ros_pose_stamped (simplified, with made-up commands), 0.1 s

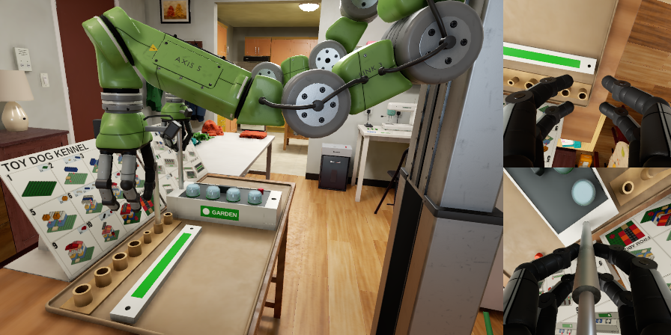R 624 -201 226, 0 0 -100, 50 87 0, 10, tips 18 -13 145, 18 13 145, -18 4 145, -18 -5 145. L 458 271 249, 0 0 -100, -22 98 0, 32, tips 19 24 147, 18 -24 147, -18 -24 147, -18 24 147. Base. Camera 146 677 453, 23 -93 -29, -97 -25 3
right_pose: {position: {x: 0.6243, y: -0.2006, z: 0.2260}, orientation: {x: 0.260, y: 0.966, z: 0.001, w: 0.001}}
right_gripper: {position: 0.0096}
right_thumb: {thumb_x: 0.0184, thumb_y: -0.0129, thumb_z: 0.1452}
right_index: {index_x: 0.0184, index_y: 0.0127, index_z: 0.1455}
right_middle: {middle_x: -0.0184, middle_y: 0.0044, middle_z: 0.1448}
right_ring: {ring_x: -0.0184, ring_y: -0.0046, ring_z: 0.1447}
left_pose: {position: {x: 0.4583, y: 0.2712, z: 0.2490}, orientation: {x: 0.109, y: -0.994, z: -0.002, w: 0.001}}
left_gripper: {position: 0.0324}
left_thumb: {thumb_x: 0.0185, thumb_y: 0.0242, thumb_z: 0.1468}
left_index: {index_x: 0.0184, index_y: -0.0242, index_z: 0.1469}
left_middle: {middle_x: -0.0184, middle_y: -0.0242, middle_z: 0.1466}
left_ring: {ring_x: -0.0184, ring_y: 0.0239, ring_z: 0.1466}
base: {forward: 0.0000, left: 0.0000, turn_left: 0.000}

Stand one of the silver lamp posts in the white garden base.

right_pose: {position: {x: 0.6217, y: -0.2008, z: 0.2137}, orientation: {x: 0.260, y: 0.966, z: 0.001, w: 0.000}}
right_gripper: {position: 0.0000}
right_thumb: {thumb_x: 0.0183, thumb_y: 0.0190, thumb_z: 0.1253}
right_index: {index_x: 0.0184, index_y: -0.0323, index_z: 0.1127}
right_middle: {middle_x: -0.0184, middle_y: -0.0371, middle_z: 0.1102}
right_ring: {ring_x: -0.0184, ring_y: 0.0368, ring_z: 0.1101}
left_pose: {position: {x: 0.4578, y: 0.2714, z: 0.2492}, orientation: {x: 0.109, y: -0.994, z: -0.002, w: 0.001}}
left_thumb: {thumb_x: 0.0185, thumb_y: 0.0243, thumb_z: 0.1466}
left_index: {index_x: 0.0184, index_y: -0.0250, index_z: 0.1468}
left_middle: {middle_x: -0.0184, middle_y: -0.0245, middle_z: 0.1464}
left_ring: {ring_x: -0.0184, ring_y: 0.0234, ring_z: 0.1467}
base: {forward: 0.0000, left: -0.0001, turn_left: 0.000}
